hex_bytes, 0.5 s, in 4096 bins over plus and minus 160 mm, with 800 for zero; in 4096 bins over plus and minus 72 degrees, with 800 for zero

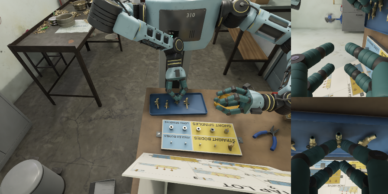R 111 528 475, 6 78 -62, 100 -1 8, 2, tips 19 -10 131, 19 8 131, -19 6 130, -19 -6 130. L 244 443 372, -99 1 11, 1 100 0, 15, tips 19 16 131, 19 -16 131, -19 -16 131, -19 16 131. Base. Camera 567, -4 74 67, 100 6 0

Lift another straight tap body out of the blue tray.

6DD8046BE84D996A62FFF800800800800800800800800800800800800800800800800800800DDE800800800800800800800800800800800800800800800
